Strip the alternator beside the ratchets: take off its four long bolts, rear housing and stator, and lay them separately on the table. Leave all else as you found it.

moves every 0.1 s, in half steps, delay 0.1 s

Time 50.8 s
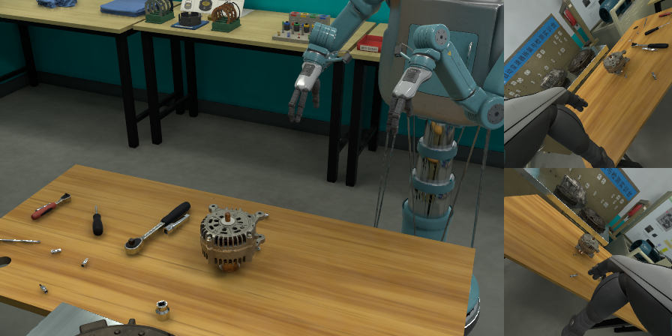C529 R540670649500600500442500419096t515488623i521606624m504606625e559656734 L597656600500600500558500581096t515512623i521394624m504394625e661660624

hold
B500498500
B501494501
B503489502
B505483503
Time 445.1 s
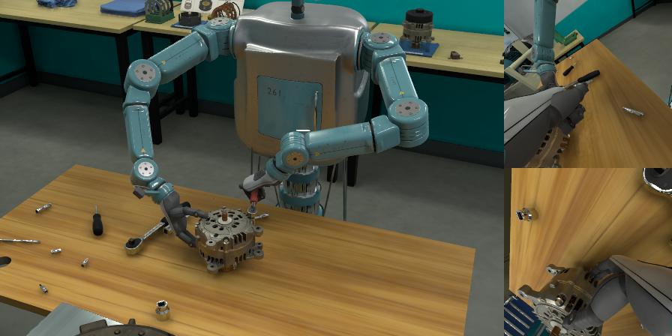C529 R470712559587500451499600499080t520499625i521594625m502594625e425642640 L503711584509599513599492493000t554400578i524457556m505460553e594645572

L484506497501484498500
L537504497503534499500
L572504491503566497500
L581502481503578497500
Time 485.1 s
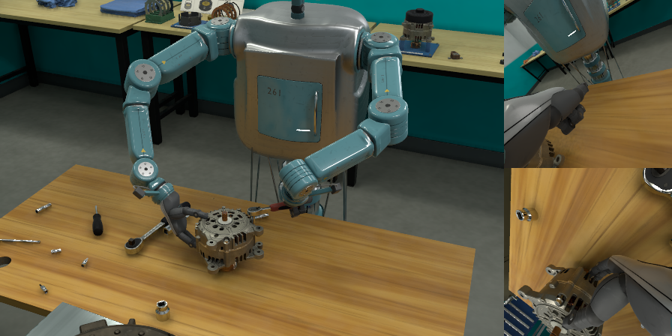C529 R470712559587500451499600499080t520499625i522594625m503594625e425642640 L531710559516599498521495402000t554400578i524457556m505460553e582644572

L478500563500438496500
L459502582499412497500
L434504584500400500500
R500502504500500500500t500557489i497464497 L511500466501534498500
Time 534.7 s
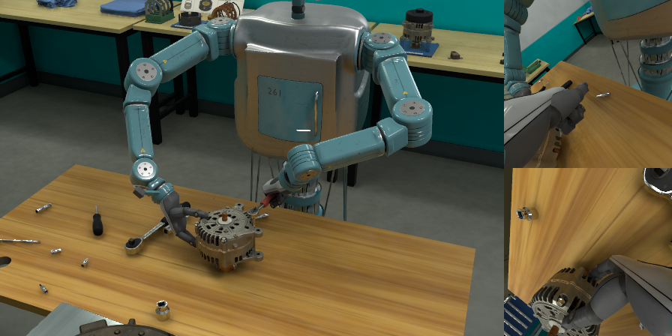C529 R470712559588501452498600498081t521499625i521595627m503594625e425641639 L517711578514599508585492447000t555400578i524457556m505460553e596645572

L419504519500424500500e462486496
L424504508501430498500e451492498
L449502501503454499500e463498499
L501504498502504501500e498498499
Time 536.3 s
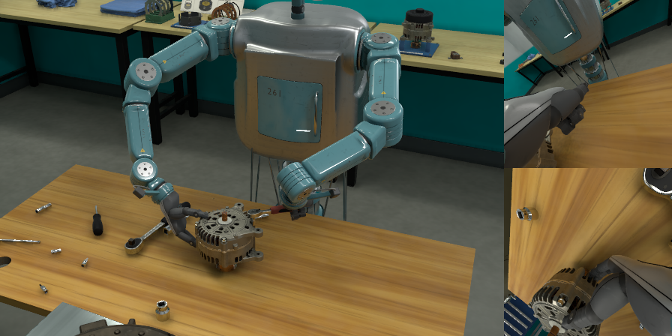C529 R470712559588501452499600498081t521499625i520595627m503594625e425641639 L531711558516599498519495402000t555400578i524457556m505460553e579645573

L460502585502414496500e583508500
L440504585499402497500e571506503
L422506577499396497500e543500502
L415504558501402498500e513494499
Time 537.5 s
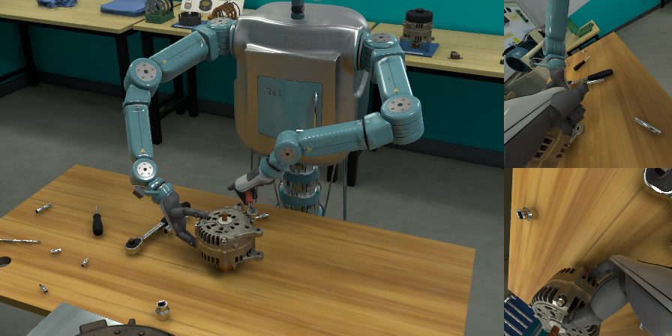C529 R470712559588501452498600498081t521499625i521595627m503594625e425641639 L501711584507599514600493498000t555400578i524457556m505460553e591643572

L582504469503586497500e525530509
L586504451504596495500e499526506
L582504434506602496500e469512501
L570504417505606498500e435498497
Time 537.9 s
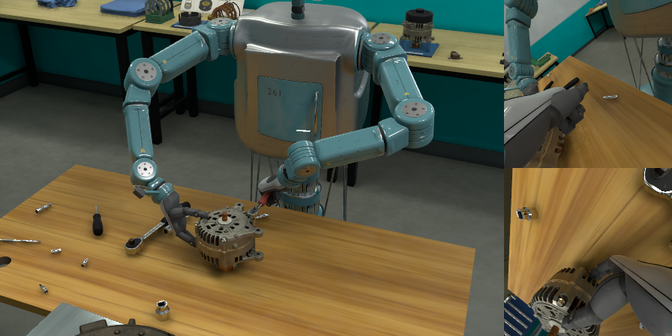C529 R470712559588501452498600498081t521499625i521595627m503594625e425641639 L519711577513599507582493443000t555400578i524457556m505460553e597646573

L553504412505600498500e410494501
L534502419504586495500e396492506
L515502447504556495500e422494509
L499502502502502496500e495500502
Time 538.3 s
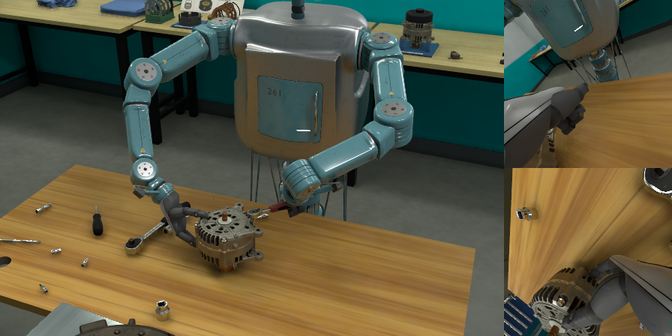C529 R470712559588501452498600498081t521499625i521595627m503594625e425641639 L530711560515599499527495404000t555400578i524457556m505460553e582645573

L484504550499452497500e561506497
L464504580499418497500e586508499
L445504587500404496500e575510503
L426504581501398498500e551504503
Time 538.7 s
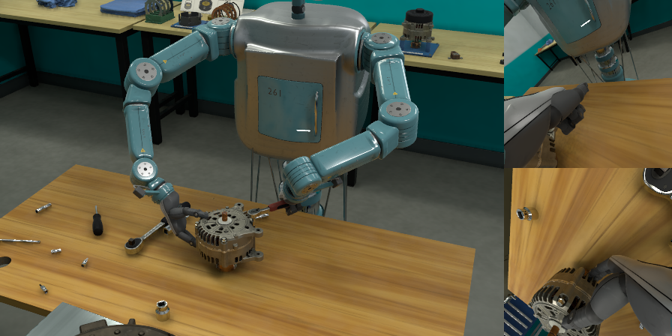C529 R470712559588501452498600498081t521499625i521595627m503594625e425641639 L528711567516599502549494413000t555400578i524457556m505460553e590646572

L413504566501398498500
L414506545501408498500
L415506528501416498500
Rt509556490i498474501 L419506514501424498500
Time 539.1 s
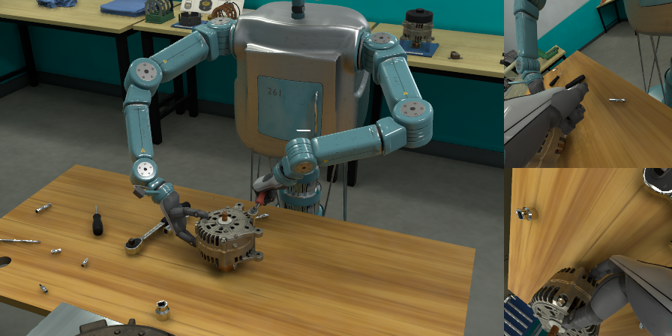C529 R470712559588500452499600498081t521499625i521595627m503594625e425641639 L511711581511599511594493467000t555400578i524457556m505460553e596645573

L427508502500434500500
L474506499500478500500
L531506499501530498500
L567506493502564496500
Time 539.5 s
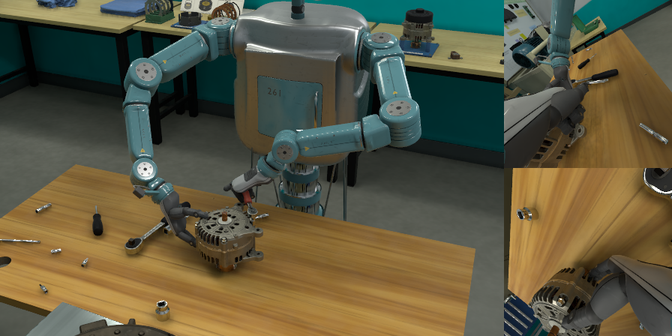C529 R470712559588500452499600498081t521499625i520595627m503594625e425641639 L498711584505599514599494509000t555400578i524457556m505460553e590645572

L578506482502578496500
L584504470503586497500e525524507
L588504452503596497500
L584504435505604498500
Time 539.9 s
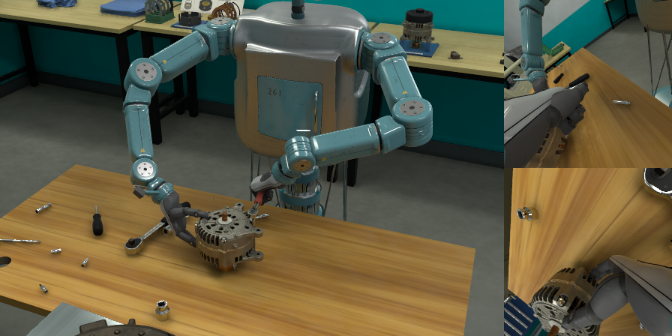C529 R470712559588500452498600498081t521499625i520595627m503594625e425641639 L513711580511599510591493460000t555400578i524457556m505460553e597646573

L572502418506608496500
L555502411506602496500
L535502417503588497500
L516500444503560497500
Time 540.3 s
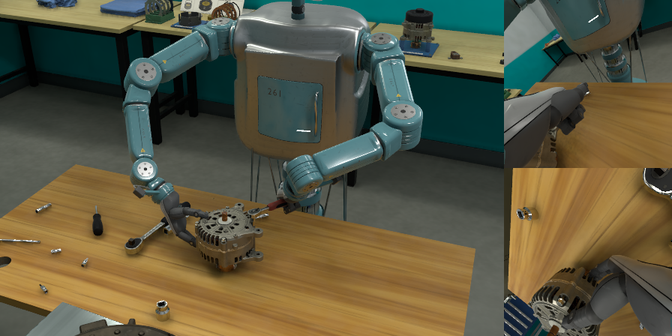C529 R470712559588500452498600498081t521499625i520595627m503594625e425641639 L529711565515599501542495409000t555400578i524457556m505460553e588647573

L499500497502506496500e485492500
L486500546500456496500e550498496
L467502577500422496500e581506499
L446500585502406496500e577510504
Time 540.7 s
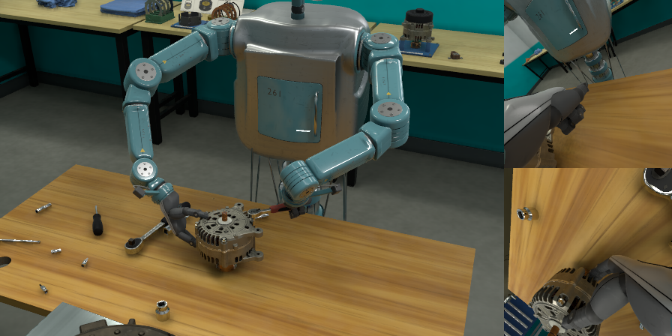C529 R470712559588501452498600498081t521499625i520595627m503594625e425641639 L530711562516599499533494406000t555400578i524457556m505460553e585646573

L428502582501398498500e556506503
L415502567501398498500
L411502548501406498500
Rt508556490 L414504529501416498500
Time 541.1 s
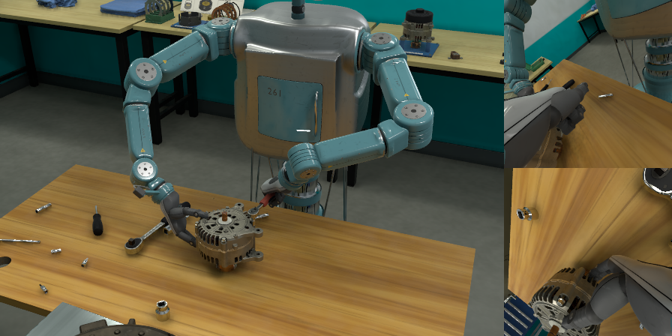C529 R470712559588500452498600498081t521499625i520595627m503594625e425641639 L516711579513599509587493451000t555400578i524457556m505460553e597647573

L419504514500424500500
L426504504500432500500
L468504499501472498500
L525504498501526498500
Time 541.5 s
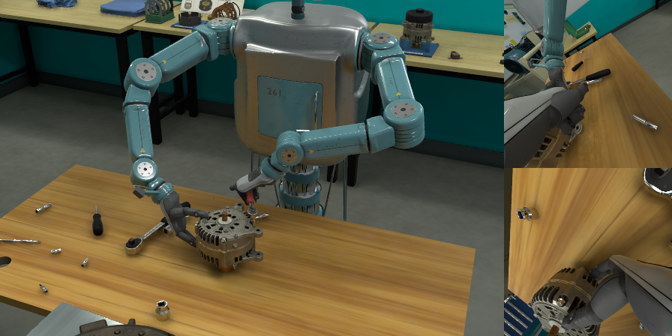C529 R470712559588500452498600498081t521499625i520595627m503594625e425641639 L499711583506599514600493506000t555400578i524457556m505460553e590646572

L565504492501562498500
L580504483503578499500
L583502472505586498500
L586502455505594498500
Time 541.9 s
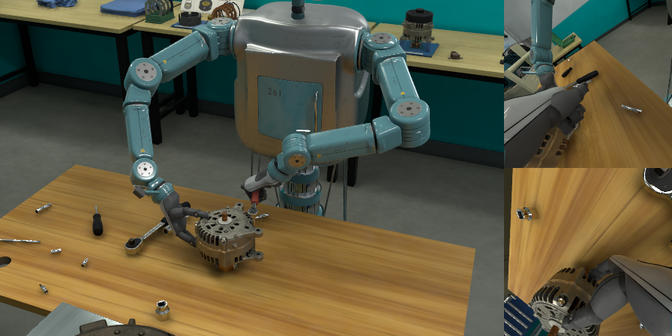C529 R470712559588500452498600498081t521499625i520595627m503594626e425641639 L509711582510599511597493475000t555400578i524457556m505460553e596646572

L583500437505602498500e474500499
L573500421505606498500e441492495
Ri499475501 L555498413506602496500e411490497
L537500418506588496500e398488502
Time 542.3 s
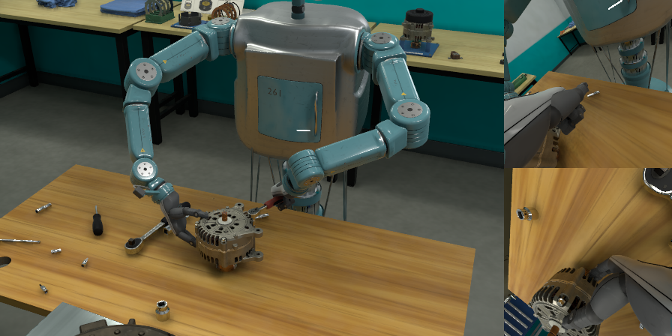C529 R470712559588500452499600498081t521499625i520595627m503594626e425641639 L526711570515599503558494419000t555400578i524457556m505460553e593646572

L520500432503570497500e402486509
L507498459503542497500
hold
hold
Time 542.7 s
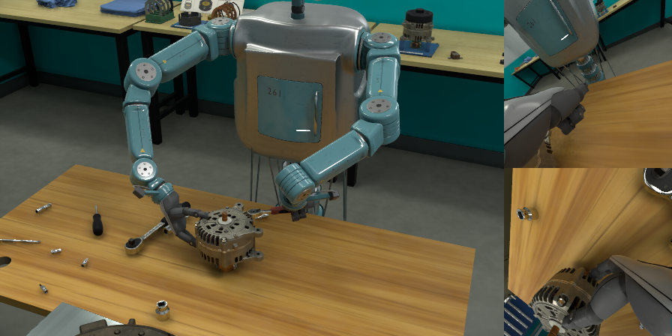C529 R470712559588500452499600498081t521499625i520595627m503594625e425641639 L531711556515599497513495401000t555400578i524457556m505460553e576644573

hold
L499500506501496498500
L494500528501474498500
L484500554501448498500
